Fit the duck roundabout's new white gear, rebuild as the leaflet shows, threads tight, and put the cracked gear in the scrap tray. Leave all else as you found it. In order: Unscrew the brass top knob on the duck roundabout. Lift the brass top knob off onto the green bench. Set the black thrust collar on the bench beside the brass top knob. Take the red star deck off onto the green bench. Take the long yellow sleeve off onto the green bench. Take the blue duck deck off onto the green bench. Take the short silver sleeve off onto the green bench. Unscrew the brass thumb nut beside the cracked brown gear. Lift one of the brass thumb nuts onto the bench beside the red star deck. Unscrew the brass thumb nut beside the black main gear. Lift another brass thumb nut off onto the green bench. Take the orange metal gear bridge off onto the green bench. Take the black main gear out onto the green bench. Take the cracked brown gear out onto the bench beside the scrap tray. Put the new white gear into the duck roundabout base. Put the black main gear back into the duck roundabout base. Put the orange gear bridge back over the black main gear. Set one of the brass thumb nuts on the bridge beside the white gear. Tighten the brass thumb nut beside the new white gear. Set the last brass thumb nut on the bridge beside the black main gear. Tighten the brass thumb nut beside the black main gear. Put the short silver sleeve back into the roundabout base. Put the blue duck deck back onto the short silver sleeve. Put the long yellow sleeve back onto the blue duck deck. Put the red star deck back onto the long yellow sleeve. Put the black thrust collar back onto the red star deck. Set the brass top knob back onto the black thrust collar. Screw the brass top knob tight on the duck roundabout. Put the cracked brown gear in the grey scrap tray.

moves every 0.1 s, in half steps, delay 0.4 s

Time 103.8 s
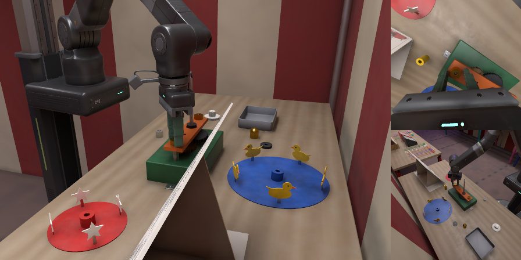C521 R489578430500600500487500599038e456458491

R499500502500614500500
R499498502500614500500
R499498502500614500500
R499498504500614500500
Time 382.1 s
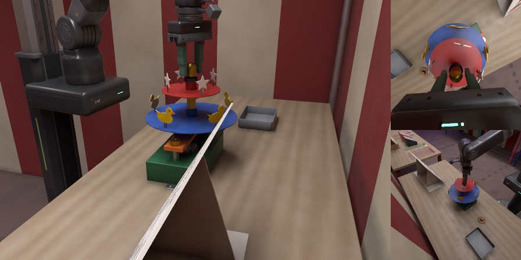C521 R499543460500600500428500431043e447435518

R499500502500508500490
R499500502500546500500
R499500502500588500500
R499500502500610500500
R499500502500614500500
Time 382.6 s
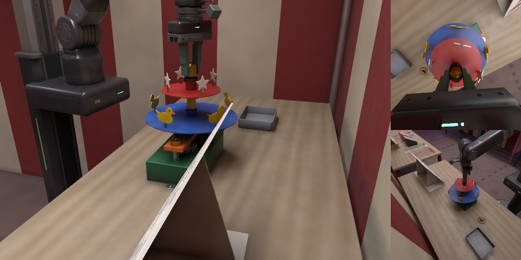C521 R499543460500600500426500433029e447435518

R499500502500614500500
R499500502500614500500
R499500502500614500500
R499500502500614500500
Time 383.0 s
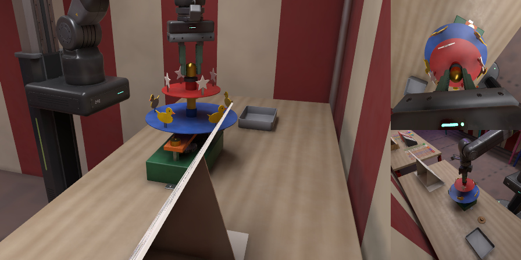C521 R499543460500600500400500498029e447435518

R499500502500614500500
R499500502500614500500
R499500502500614500500
R499500502500614500500
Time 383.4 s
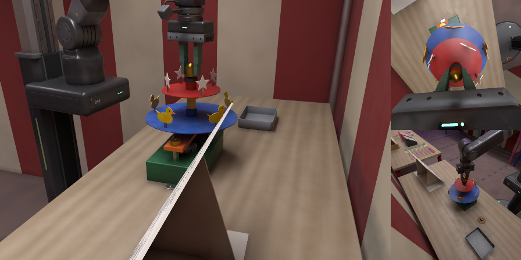C521 R499543460500600500432500573029e447435518

R499500502500614500500
R498500503500612500500
R498500503500612500500
R498500503500614500500
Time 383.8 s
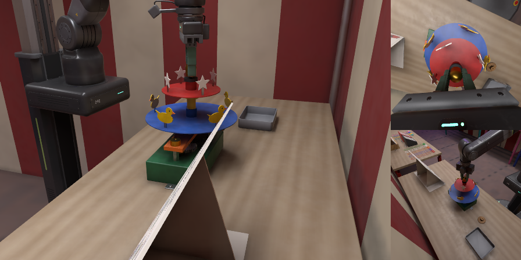C521 R499543460500600500509500600029e447435518

R498500503500614500500
R498500503500614500500
R498500503500614500500
R499500502500614500500
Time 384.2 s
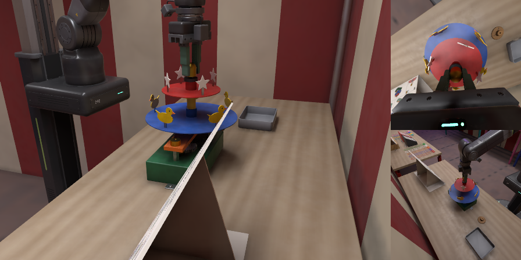C521 R499543460500600500580500561029e447435518

R499500502500614500500
R499500502500614500500
R499500502500614500500
R499500502500614500500
